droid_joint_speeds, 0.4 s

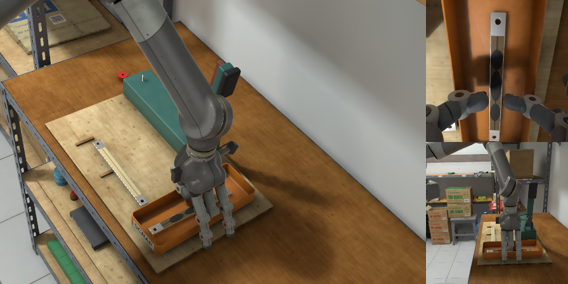R joints 18 62 -45 105 52 51 9, 379 -420 44, 0 0 -100, -53 -85 0, 18, tips 0 -23 158, 30 101 174, 0 18 160, -30 99 175. Torso joints 873. Base. Camera -392 -663 1086, 67 19 -72, 38 -92 11

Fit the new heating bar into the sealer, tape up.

[-0.31, -0.28, -0.19, 0.46, 0.07, -0.02, 0.37, 0.86, 0.000, 0.004, 0.000, 0.000, 0.033, -0.023, 0.000, 0.000, 0.000, 0.000, 0.040, -0.029, 0.000, 0.000, 0.000, 0.000]
